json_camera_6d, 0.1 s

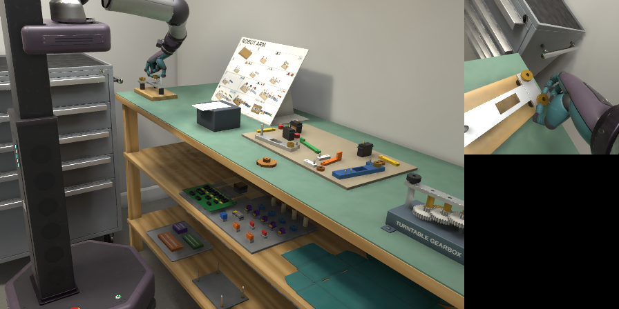R -347 -346 1963, -2 94 34, -90 -17 41, 13, tips 17 27 106, 18 65 108, 7 45 63, -10 43 56, -22 41 51. Base. Camera 1301, 4 -93 -36
{"arm": {"position": [-0.347, -0.346, 1.963], "rotation": [-0.438, 0.297, -0.849, -0.899, -0.166, 0.405], "gripper": 0.013, "thumb": [0.017, 0.027, 0.106], "index": [0.018, 0.065, 0.108], "middle": [0.007, 0.045, 0.063], "ring": [-0.010, 0.043, 0.056], "little": [-0.022, 0.041, 0.051]}, "base": [0.000, 0.000, 0.000]}

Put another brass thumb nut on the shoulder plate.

{"arm": {"position": [-0.348, -0.344, 1.963], "rotation": [-0.437, 0.296, -0.849, -0.899, -0.166, 0.405], "gripper": 0.016, "thumb": [0.017, 0.024, 0.107], "index": [0.017, 0.068, 0.108], "middle": [0.007, 0.045, 0.064], "ring": [-0.010, 0.043, 0.057], "little": [-0.022, 0.041, 0.052]}, "base": [0.000, 0.000, 0.000]}
